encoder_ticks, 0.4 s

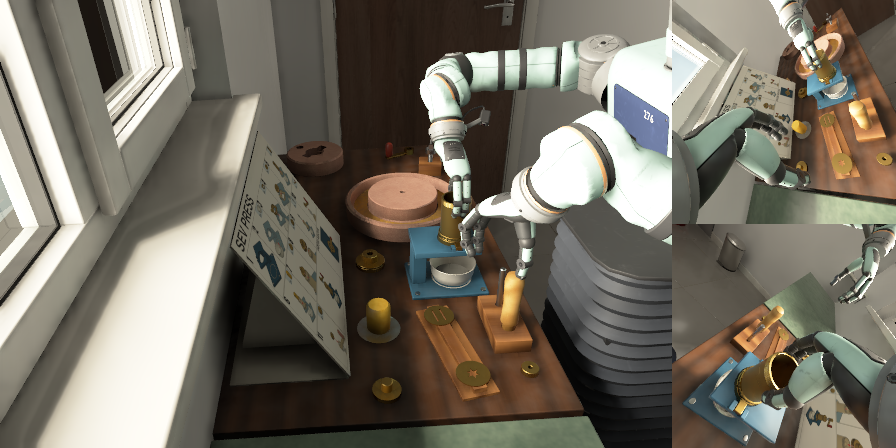R joints 88 40 -60 103 114 -76 11, 451 45 170, 0 -1 -100, 2 100 -1, 46, tips 12 10 104, 18 69 105, 4 69 105. L joints 39 87 -3 107 138 -93 5, 466 332 251, 0 0 -100, -58 81 0, 58, tips 13 -4 105, 18 -74 106, 4 -75 105. Torso joints 184. Base. Camera 668 903 661, 0 -86 -52, -100 3 -5
3051,2506,1366,3224,3340,1188,2176,46,12,10,104,18,69,105,4,69,105,2495,3041,2011,3267,3621,992,2106,58,13,-4,105,18,-74,106,4,-75,105,184,0,0,2048

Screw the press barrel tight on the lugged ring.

3155,2523,1242,3377,3026,1113,2987,32,15,16,104,17,66,105,4,66,105,2495,3040,2010,3266,3619,992,2105,58,13,-4,105,18,-74,106,4,-75,105,184,0,0,2048
